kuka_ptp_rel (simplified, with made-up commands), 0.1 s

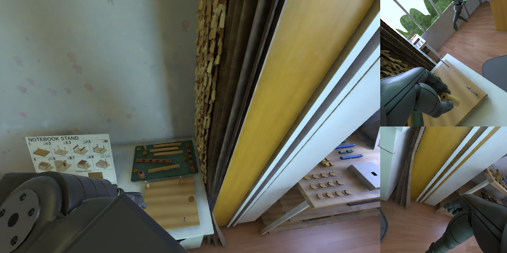R joints -25 38 -33 86 -10 -17 42, 222 -260 735, -9 -3 -100, 95 29 -10, 81, tips 13 -10 103, 18 89 104, 3 90 105, -11 90 102, -24 88 86. L joints -67 59 6 108 113 -20 -96, 156 353 883, 1 0 -100, -60 80 0, 10, tips 13 -27 104, 19 -49 105, 5 -49 105, -8 -35 47, -18 -35 43. Torso joints 924. Base. Head 35 45. Camera 116 48 1598, 58 41 -70, 58 -81 0

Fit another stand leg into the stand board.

L: PTP_REL {A1 0.23, A2 0.26, A3 -1.03, A4 0.66, A5 -1.70, A6 0.33, A7 0.50}
L: GRIP(0.0)
